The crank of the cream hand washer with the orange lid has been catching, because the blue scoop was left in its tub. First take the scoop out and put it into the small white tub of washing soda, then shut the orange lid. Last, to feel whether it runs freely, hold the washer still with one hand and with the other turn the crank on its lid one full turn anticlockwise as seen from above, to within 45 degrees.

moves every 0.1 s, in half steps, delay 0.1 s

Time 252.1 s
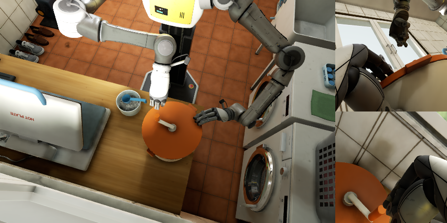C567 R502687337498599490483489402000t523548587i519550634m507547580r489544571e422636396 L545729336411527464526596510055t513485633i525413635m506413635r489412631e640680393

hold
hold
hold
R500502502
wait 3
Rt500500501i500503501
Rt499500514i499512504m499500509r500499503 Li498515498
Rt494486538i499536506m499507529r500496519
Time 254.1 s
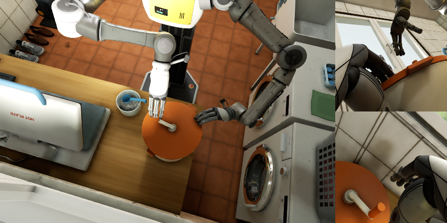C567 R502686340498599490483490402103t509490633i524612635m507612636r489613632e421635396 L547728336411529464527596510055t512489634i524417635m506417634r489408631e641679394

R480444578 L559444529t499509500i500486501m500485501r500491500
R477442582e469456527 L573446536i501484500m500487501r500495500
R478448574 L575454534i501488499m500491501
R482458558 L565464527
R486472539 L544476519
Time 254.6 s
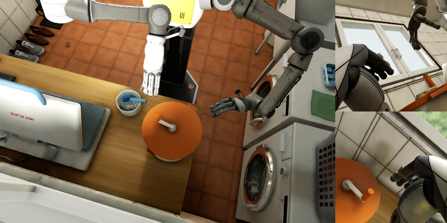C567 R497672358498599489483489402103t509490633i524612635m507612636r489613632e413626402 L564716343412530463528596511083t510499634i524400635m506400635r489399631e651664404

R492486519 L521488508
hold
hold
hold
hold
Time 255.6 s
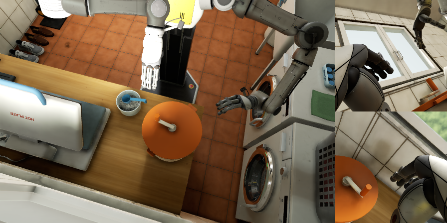C567 R496670361498599490483490402103t509490633i524612635m507612636r489614632e411623405 L568714345412529463527596511084t510499634i524399635m506399635r489399631e654660407

hold
hold
hold
hold
hold
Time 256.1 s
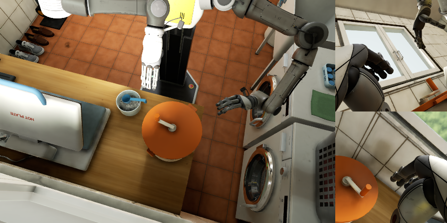C567 R495670361498599490483490402103t509490633i524612635m507612636r489614632e411622405 L568714345412529463527596511084t510499634i524399635m506399635r489399631e654660407

hold
hold
hold
hold
hold
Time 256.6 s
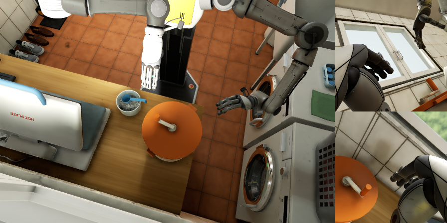C567 R495670361498599490483490402103t509490633i524612635m507612636r489614632e411622405 L568714345412529463527596511084t510499634i524399635m506399635r489399631e654660407

done
